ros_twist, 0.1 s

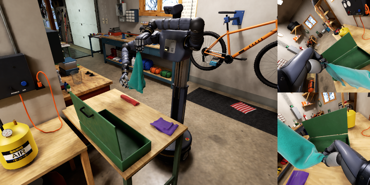R 552 -97 303, 2 82 -57, 100 -3 0, 0, tips 13 42 124, 22 48 125, 2 49 126, -13 47 122, -27 49 110. L 561 61 634, 25 8 -97, -97 -1 -25, 0, tips 16 -47 123, 23 -55 127, 3 -45 124, -12 -47 122, -28 -49 109. Base. Camera 1371 953 926, -59 -66 -46, -74 68 -2

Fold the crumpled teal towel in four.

right_twist: {linear: {x: 0.009, y: 0.102, z: -0.055}, angular: {x: 0.20, y: -0.02, z: -0.07}}
right_gripper: {position: 0.000}
right_thumb: {thumb_x: 0.000, thumb_y: 0.000, thumb_z: 0.000}
right_index: {index_x: 0.000, index_y: 0.000, index_z: 0.000}
right_middle: {middle_x: 0.000, middle_y: 0.000, middle_z: 0.000}
right_ring: {ring_x: 0.000, ring_y: 0.000, ring_z: 0.000}
right_little: {little_x: 0.000, little_y: 0.000, little_z: 0.000}
left_twist: {linear: {x: 0.009, y: -0.051, z: 0.033}, angular: {x: 0.04, y: 0.09, z: 0.21}}
left_gripper: {position: 0.000}
left_thumb: {thumb_x: 0.000, thumb_y: 0.000, thumb_z: 0.000}
left_index: {index_x: 0.000, index_y: 0.000, index_z: 0.000}
left_middle: {middle_x: 0.000, middle_y: 0.000, middle_z: 0.000}
left_ring: {ring_x: 0.000, ring_y: 0.000, ring_z: 0.000}
left_little: {little_x: 0.000, little_y: 0.000, little_z: 0.000}
cmd_vel: {linear: {x: 0.000, y: 0.000}, angular: {z: 0.00}}
